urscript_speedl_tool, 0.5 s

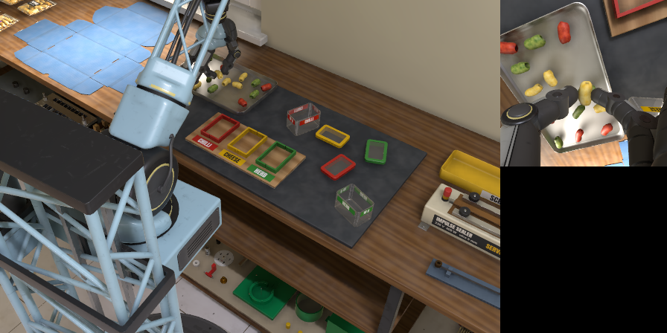R -97 1004 1433, 1 100 1, -87 1 -50, 15, tips 0 -19 176, 30 114 166, 0 19 178, -30 114 166. Base. Camera 1119, 0 70 71, 100 0 0

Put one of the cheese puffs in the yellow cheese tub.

speedl(in_tool([-0.119, 0.190, -0.009, -0.04, 0.01, -0.02]), a=5)
rq_move(235)
set_thumb([0.000, 0.000, 0.000])
set_index([0.000, 0.000, 0.000])
set_middle([0.000, 0.000, 0.000])
set_ring([0.000, 0.000, 0.000])
set_base([0.000, 0.000, 0.000])
